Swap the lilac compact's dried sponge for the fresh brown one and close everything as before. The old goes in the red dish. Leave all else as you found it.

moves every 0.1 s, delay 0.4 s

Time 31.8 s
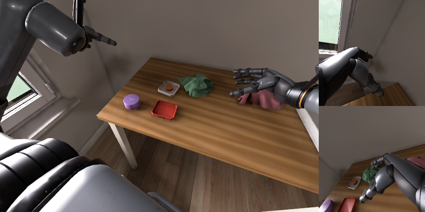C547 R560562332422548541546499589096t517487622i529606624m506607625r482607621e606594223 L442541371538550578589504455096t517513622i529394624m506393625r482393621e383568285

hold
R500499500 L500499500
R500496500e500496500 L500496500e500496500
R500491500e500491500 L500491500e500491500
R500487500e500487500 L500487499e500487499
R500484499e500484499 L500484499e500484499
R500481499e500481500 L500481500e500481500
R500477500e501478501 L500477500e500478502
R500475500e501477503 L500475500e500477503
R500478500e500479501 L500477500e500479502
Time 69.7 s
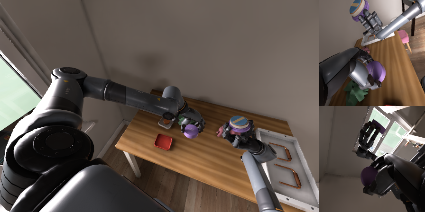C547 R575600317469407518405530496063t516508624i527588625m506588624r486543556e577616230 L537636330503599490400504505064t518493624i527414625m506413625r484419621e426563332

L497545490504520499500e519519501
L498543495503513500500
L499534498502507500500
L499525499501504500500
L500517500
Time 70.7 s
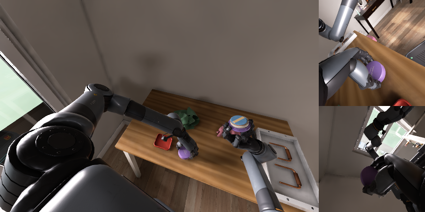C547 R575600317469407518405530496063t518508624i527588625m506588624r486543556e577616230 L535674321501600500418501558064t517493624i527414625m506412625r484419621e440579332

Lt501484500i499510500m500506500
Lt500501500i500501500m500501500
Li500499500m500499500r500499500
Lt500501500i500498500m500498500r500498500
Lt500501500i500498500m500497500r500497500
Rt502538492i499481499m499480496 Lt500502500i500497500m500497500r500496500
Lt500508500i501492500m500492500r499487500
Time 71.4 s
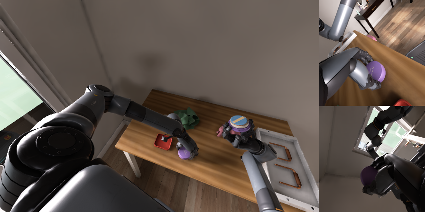C547 R575600317469407518405530496063t518508624i527588625m506588624r486543556e577616230 L535674321501600501418501558067t517496623i527413625m506412625r484419621e440579332

Lt500510500i501490500m500490500r499485500
Lt500508500m500493500r499487500
Lt500503500
Lr500498500
Lt500499500
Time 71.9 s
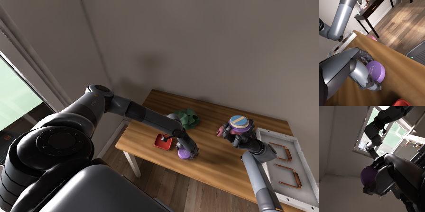C547 R575600317469407518405530496063t517508624i527588625m506588624r486543556e577616230 L535674321501600500418501557082t517503624i528405625m506404625r483407621e440579332

L500494500
L500485500
L500472500500501499500
L500460500499502498500
L500452501499502497500e487475504
L499449504498503497500e488472504
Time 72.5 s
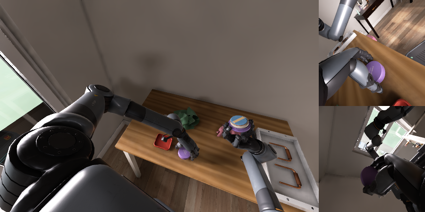C547 R575600317469407518405530496063t517508624i527588625m506588624r486543556e577616230 L535672321501600500418501557088t517505624i528401625m506401625r483401621e439578332

L500448507498504496500
L500448509498505496500
L499449511497505496500
L499449512497505495500
L500449512497505495500
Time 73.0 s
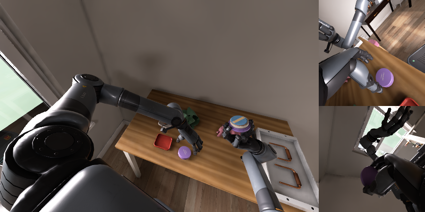C547 R575600317469407518405530496063t517508624i527588625m506588624r486543556e577616230 L535649323506600499421506561088t517505623i528401625m506401625r483401621e432565334

L501449512497505495500e497482500
L505449511497505495500
L510450507498505495500
L518454502498506495500
L527459497497506495500
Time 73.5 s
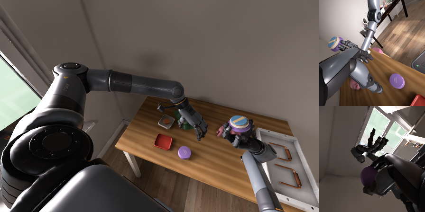C547 R575600317469407518405530496063t517508624i527588625m506588624r486543556e577616230 L534621328515599494428515568088t517505623i528401625m506401625r483401621e427556333

L536466492497505495500
L542474487498505495500e535501509
Re499500500 L545479484498505495500e539499508
L545483483498504495500e539499506
L539486485499503496500
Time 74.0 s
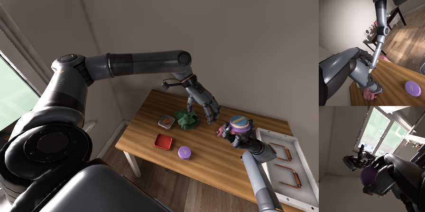C547 R575600317469407518405530496063t517508624i527588625m506588624r486543556e577616230 L544596330524596488437525574088t517506623i528401625m506401625r483401621e436553337

L529488488499502497500
L517493493
L506498497500501499500
hold
L499500500500500499500
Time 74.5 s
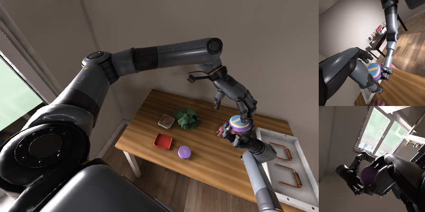C547 R575599317469407518405530496063t517508624i527588625m506588624r486543556e577616230 L566585321530594483445532578088t517505623i528401625m506401625r483401621e455553339

hold
Ri500481499m499480496
Ri500481499m499480496
Ri500481499m499480497 Lt500502500i500498500m500499500r501508500
Ri500481499m499480497 Lt500504500i500495500m500496500r503534493
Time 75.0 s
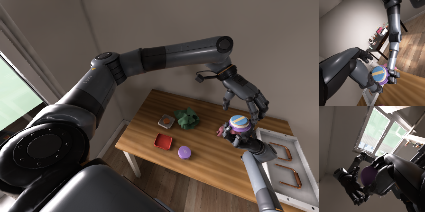C547 R575599317469407518405530496063t517508624i527588625m506588624r486543556e577616230 L570584320531593482447533578088t517505623i528401625m506401625r483401621e457553339

Ri500481499m499480496 Lt500506499i501494499m500494500r504554471
Ri500481499m499480496 Lt500505499m500493500r503549454
Ri500481499m499480496 Li500498499r501526454
Ri500481499m499480496
Ri500481499m499480496
Ri500481499m499480496 Li500499500r500500496
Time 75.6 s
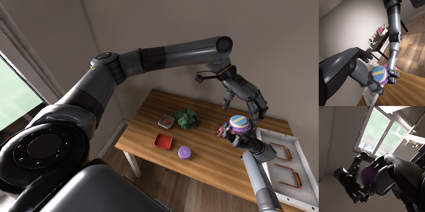C547 R575599317469407518405530496063t517508624i527588625m506588624r486543556e577616230 L569584320531593482447533578096t517510623i529395624m506396625r486445606e457553339

Ri500481499m499480496
Ri500481499m499480496
Ri500481499m499480496
Ri500481499m499480496
Ri500481499m499480496
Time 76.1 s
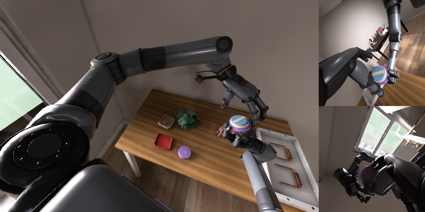C547 R575599317469407518405530496063t517508624i527588625m506588624r486543556e577616230 L569584320531593482447533578096t516512622i529393623m506393625r487460567e457553339

Ri500481499m499480496
Ri500481499m499480496
Ri500481499m499480496
Ri500481499m499480496
Ri500481499m499480496
Ri500481499m499480496
Ri500481499m499480496
Ri500481499m499480496
Ri500481499m499480496
Ri500481499m499480496
Ri500481499m499480496
Ri500481499m499480496
Ri500481499m499480496
Ri500481499m499480496
Ri500481499m499480496
Ri500481499m499480496
Ri500481499m499480496
Ri500481499m499480496
Ri500481499m499480496
Ri500481499m499480496
Ri500481499m499480496
Ri500481499m499480496
Ri500481499m499480496
Ri500481499m499480496
Ri500481499m499480496
Ri500481499m499480496 Lt500491502i500504502m500504500
Ri500481499m499480496 L500502500t500490502i499509502m500510500
Ri500481499m499480496 L501504499t500491501i499511501m500512500
Rt504538492i500481499m499480496 L501505499t500495500i499505500m500510500
Ri500481499m499480496 L501504499t500496500i500503500m500504500
Ri500481499m499480496 L501505498t500498500
Ri500481499m499480496 L501505498t500488501i500507501m500505500r500500498
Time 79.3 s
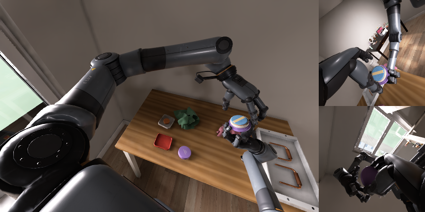C547 R575599317469407518405530496063t517508624i527588625m506588624r486543556e577616230 L570585320531593482447533578085t517503624i528402625m506401625r487460567e457554339

Rt503538492i500481499m499480496 L501506498499500500500t500499500i500502500m500501500r500501500
Ri500481499m499480497 L502507498t500493501i500502500m500504500r500500499
Ri500481499m499480497 L503509498t500505499i500499499m500499499r500500501
Ri500481499m499480496 L503510498
Ri500481499m499480496 L503510498m500498500
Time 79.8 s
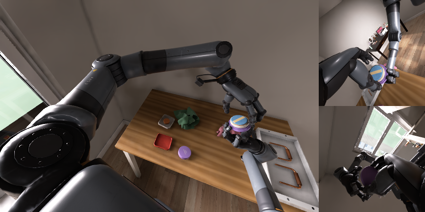C547 R575599317469407518405530496063t517508624i527588625m506588624r486543556e577616230 L570588319531593481447533578070t517495624i528409626m506408625r487460566e457555339

Ri500481499m499480496 L502508498i500499500
Ri500481499m499480496 L501504499
Ri500481499m499480496
Ri500481499m499480496
Ri500481499m499480496
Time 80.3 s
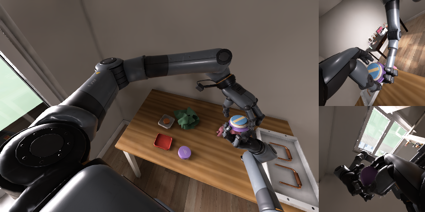C547 R575599317469407518405530496063t517508624i527588625m506588624r486543556e577616230 L572593318531593481447534578076t517499623i528408625m506407625r487460567e459558339

Ri500481499m499480496 Lt500495500i500504500m500504500
Ri500481499m499480496 Lt500489500i499509500m500509500
Ri500481499m499480496 Lt500488500i499511500m500512500
Ri500481499m499480496 Lt500497500i500501500m500501500
Ri500481499m499480496 Lt500496500i500501500m500501499r500500499
Ri500481499m499480496 Lt500497500r500500497
Ri500481499m499480496 Lt501493500i500504500m500504500
Ri500481499m499480496 Li500504500m500504500r500500497
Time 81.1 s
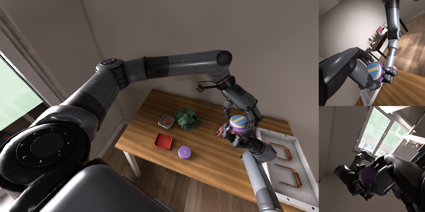C547 R575599317469407518405530496063t517508624i527588625m506588624r486543556e577616230 L572593318531593481447534578058t517490623i527415625m506415625r487460567e459558339

Ri500481499m499480496 Li500505500m500504500r500500497
Ri500481499m499480497 Lt500495500m500504500
Ri500481499m499480497 Li500504500r500499498
Ri500481499m499480497 Lt500496500i500503500m500502500
Ri500481499m499480496 Lt500499500i500501500m500501500r500500501
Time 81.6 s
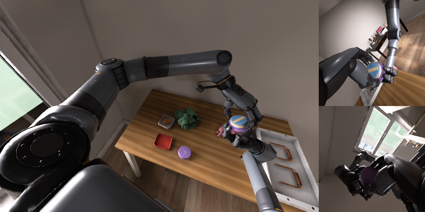C547 R575599317469407518405530496063t517508624i527588625m506588624r486543556e577616230 L572593318531593481447534578055t517487624i527415625m506415624r487460563e459558339

Ri500481499m499480496 Lt500501500i500499500m500499500
Ri500481499m499480496 Lt500502500i500498500m500498500
Ri500481499m499480496 Lt500503500i500497500m500497500
Ri500481499m499480497 Lt500503500i500497500m500497500
Ri500481499m499480497 Lt500508500i501493500m500493500r500500501
Ri500481499m499480496 Lm500495500r500500503
Ri500481499m499480496 Lt500506500i500497500m500497500r500500503
Ri500481499m499480496 Li500501500r500500503
Ri500481499m499480496 L500500499m500501500
